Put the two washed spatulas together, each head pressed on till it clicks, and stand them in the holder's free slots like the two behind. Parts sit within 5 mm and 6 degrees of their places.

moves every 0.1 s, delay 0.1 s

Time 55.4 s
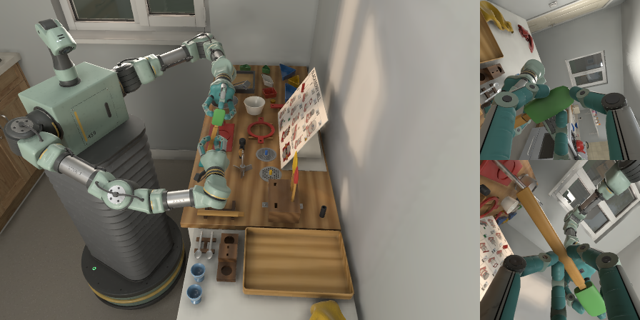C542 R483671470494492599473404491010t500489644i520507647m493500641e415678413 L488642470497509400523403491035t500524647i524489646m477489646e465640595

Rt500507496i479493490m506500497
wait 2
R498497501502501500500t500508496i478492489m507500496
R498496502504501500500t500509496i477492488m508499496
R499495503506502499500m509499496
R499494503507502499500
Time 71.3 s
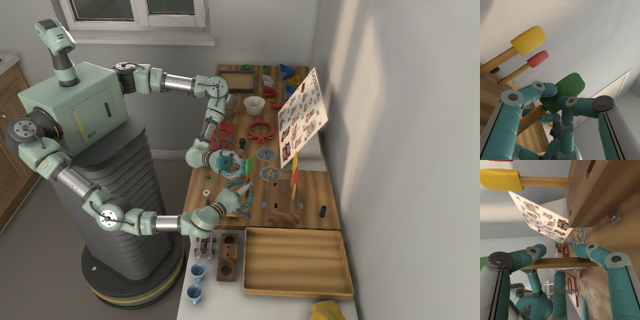C542 R511710450562513577454586522045t500470647i526516647m473515647e404699412 L509689455579472445477404515014t500503637i521499644m479502643e480662540

Rt500513500i490494500m512493500
Ri490494500
Rt500513500i489494500m512493499
Rt500506500i495497500m506497499
Rt500504500i495497500m504498500
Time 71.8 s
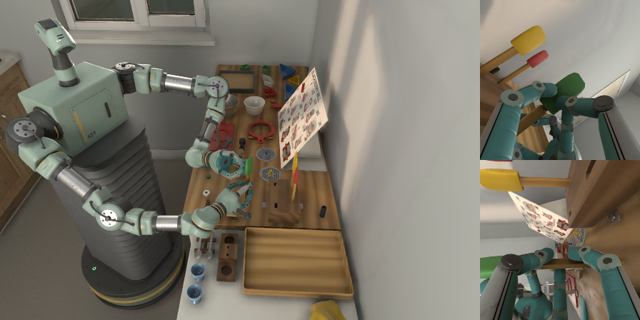C542 R511710450562513577454586522021t500483647i517510647m484509647e404699413 L509689455579472445477404515014t500503637i521499644m479502643e480662540

Rt500502498i497498498m503498498
Rt500506497i493496496m509495496
Rt500510495i489493493m513492492
Rt500510495i489494494m514492492
hold
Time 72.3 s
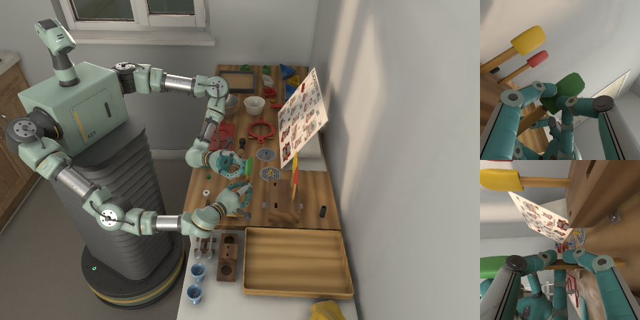C542 R511710450562513577454586522010t500487646i510505644m488507646e404699413 L509689455579472445477404515014t500503637i521499644m479502643e480662540

hold
Ri494499497 Lt500502501i479507488m521504489
Lt500514506i491500496m510498496
Lt500527509i506492501m495489502
Lt500529508i512488503m488485504
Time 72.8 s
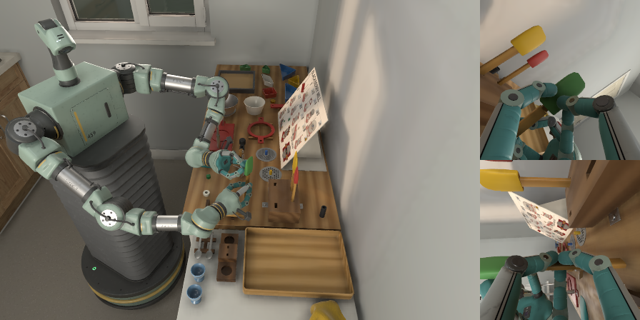C542 R511710450562513577454586522006t500489645i508501642m488507646e404699413 L509689455579472445477404515016t500506639i521499644m479502643e480662540

Li514487503m485483504
Li512487502m490485503
Li502492501m498492501
Li498496500m501497500
R498498501501500499500 L498497500502501501500i496500500
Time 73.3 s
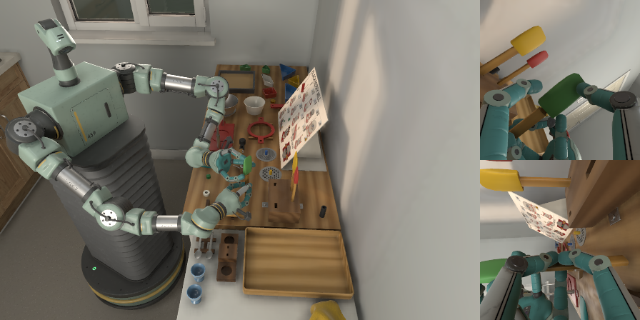C542 R511710450562513577454586522005t500490645i507501642m488508646e404699413 L509689455579472445477404515058t500535647i534482647m468482647e480662540

R499499501 L497494501504501504500m501501500e501493508
R500500502503500497500 L497489503507502509500e502481515
R500502503504500496500 L497485504510503515500e502472524
R501502504504500495500 L497482505511504517500e502465525
R500502504504500496500 L496483504510504515500e500467521
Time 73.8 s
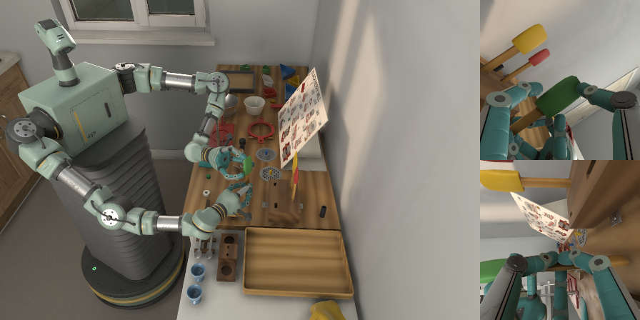C542 R512711450562510577456586524005t500490645i507501642m488508646e405699414 L508687455579482442485402509055t500535647i531482647m469482647e481658544

R500501503 L496487502507504511500
hold
Ri493501497m512490492 L498496500502501503500
hold
hold
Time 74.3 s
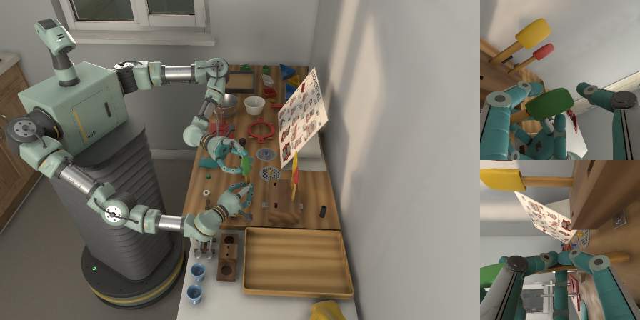C542 R513712452563505578459587527005t500490644i507501642m489509646e406699417 L508684456578499438499400500055t500535647i531482647m469482647e481648550

hold
hold
L498499500
hold
R497498499 L498500499
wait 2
Ri493502497m512489492
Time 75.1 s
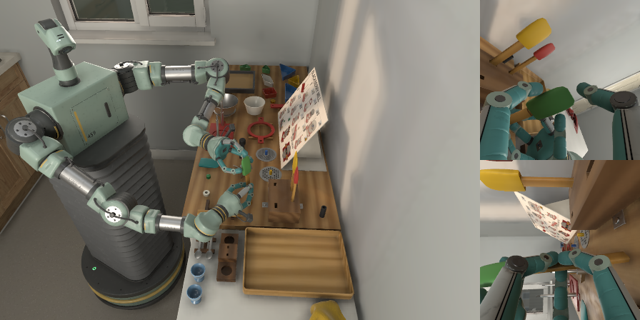C542 R513712451563505578459587527005t500490644i507501642m489509646e406699417 L508684456578500438500400500055t500535647i531482647m469482647e481648550

hold
hold
L499498500499501499500
L499499500497503497500
L500500500495506495500e500511508
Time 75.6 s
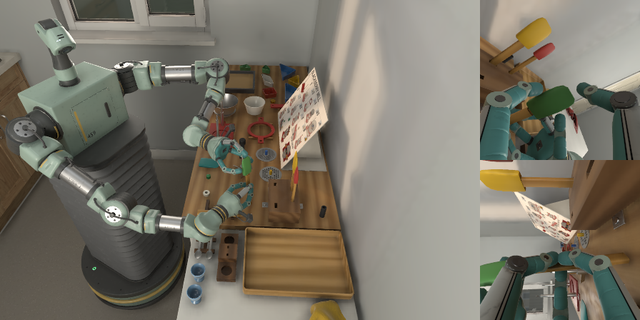C542 R513712451563505578459587527005t500490644i507501642m488508646e406699417 L508684456578500438500400500055t500535647i531482647m469482647e481648550

L501501500494508493500e499516513
L501500500494508493500
L501500500495507494500
hold
hold
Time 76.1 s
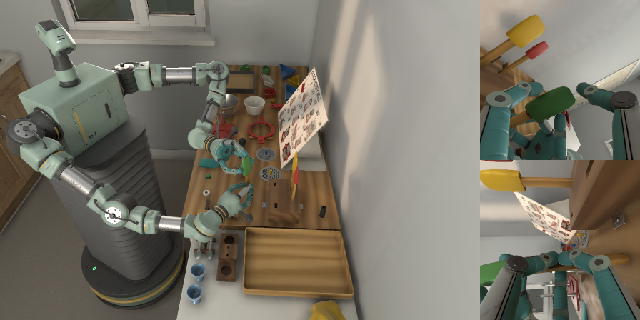C542 R513712451563505578459587527005t500490644i507501642m488508646e406700417 L508684456572489431492401508055t500535647i531482647m469482647e481653554

L498499500499501499500
L498499500t500495500i496503500m504502500
Lt500487500i489506500m511506500
Li489506500m511506500
Lt500489500i489506500m511506500
